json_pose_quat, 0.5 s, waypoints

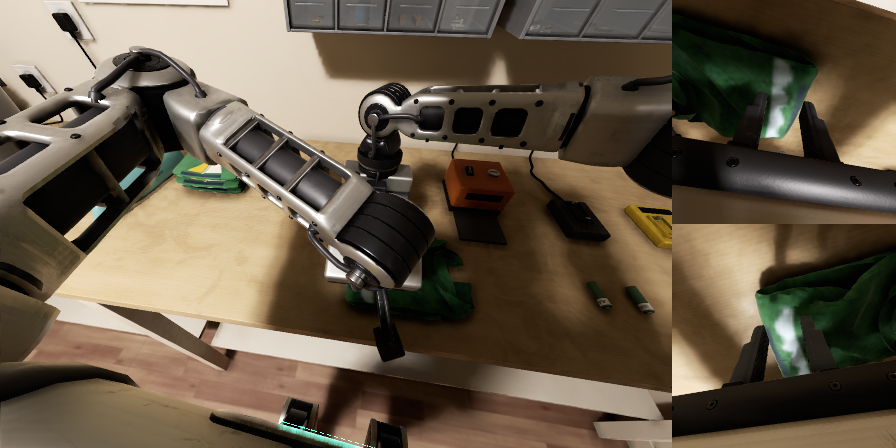R 429 15 76, -12 -1 -99, 7 -100 0, 34. L 309 7 77, 34 2 -94, -8 100 0, 34. Base. Head 12 49. Camera 116 16 427, 64 14 -76, 21 -98 0
{"right": {"position": [0.429, 0.015, 0.076], "rotation": [0.003, 0.997, 0.035, -0.062], "gripper": 0.034}, "left": {"position": [0.309, 0.007, 0.077], "rotation": [0.173, -0.039, 0.984, 0.005], "gripper": 0.034}, "base": [0.000, 0.000, 0.000], "head": [0.209, 0.856]}

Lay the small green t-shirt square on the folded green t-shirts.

{"right": {"position": [0.429, 0.027, 0.062], "rotation": [0.003, 0.998, 0.035, -0.060]}, "left": {"position": [0.308, 0.018, 0.062], "rotation": [0.173, -0.039, 0.984, 0.006]}, "head": [0.209, 0.857]}
